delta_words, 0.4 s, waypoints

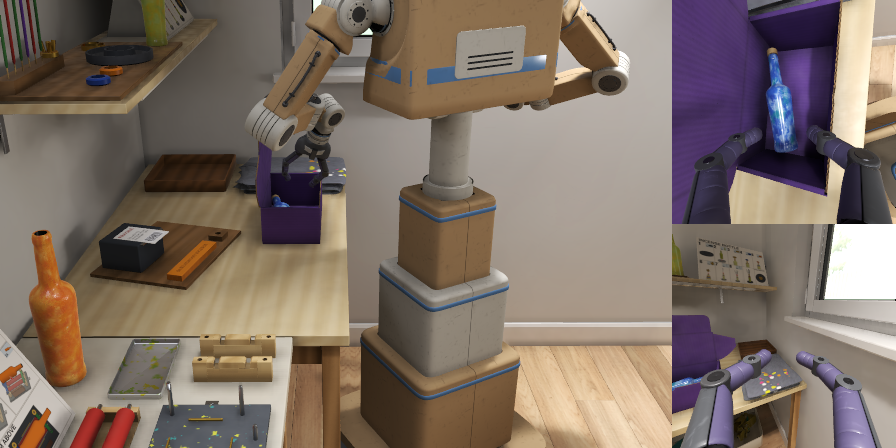R 299 492 2169, -90 -3 45, 45 0 90, 28, tips 0 -23 146, 0 22 147. L -100 679 1866, -33 89 32, 94 31 12, 51, tips 0 34 146, 0 -33 146. Base. Camera 833, 0 40 92, 100 1 0

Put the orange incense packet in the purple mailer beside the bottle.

R left 1 near 1 tipaway 0 close 1t500500500i500500500 L left 13 down 7 near 143 tipaway 9 cw 9 tipright 10 open 3t500501501i500498501 B500500500
